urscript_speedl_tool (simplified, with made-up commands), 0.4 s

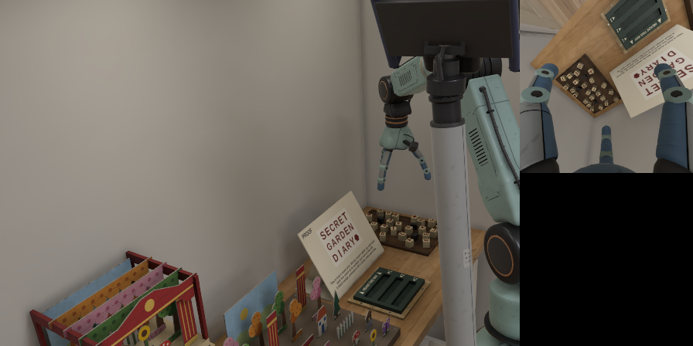R 318 667 1468, 0 100 -1, -97 0 24, 142, tips 0 -82 147, 71 41 147, -71 41 147. Base. Camera 943, -4 39 92, 99 10 0

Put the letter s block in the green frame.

speedl(in_tool([-0.161, 0.054, 0.105, 0.00, 0.00, 1.51]), a=5)
rq_move(0)
set_thumb([0.000, 0.000, 0.000])
set_index([0.000, 0.000, 0.000])
set_middle([0.000, 0.000, 0.000])
set_base([0.000, 0.000, 0.000])
